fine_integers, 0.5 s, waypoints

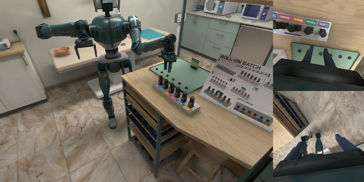R 366 -199 232, 0 0 -100, 0 -100 0, 110. L 573 334 147, 0 0 -100, -96 -26 0, 34. Base. Camera 1470 -74 685, -79 16 -60, 22 97 -4
36577,-19948,23185,-31407,0,-2,11000,57263,33363,14707,-24954,19065,39,3384,0,0,0

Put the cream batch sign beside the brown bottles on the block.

36573,-19937,23183,-31413,-1,9,11000,53040,49488,14682,-29561,10600,88,3384,1,-3,0
